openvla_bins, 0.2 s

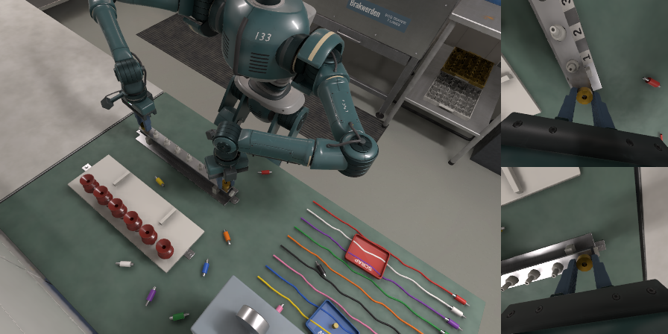R -349 -141 992, -8 57 82, -75 -58 33, 27. L -73 46 893, -9 57 82, 94 -22 25, 27. Base. Camera 834, 9 -57 -82

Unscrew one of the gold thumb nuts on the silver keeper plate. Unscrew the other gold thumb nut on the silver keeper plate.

128 128 128 135 81 60 0 128 128 128 135 81 59 0 128 128 128
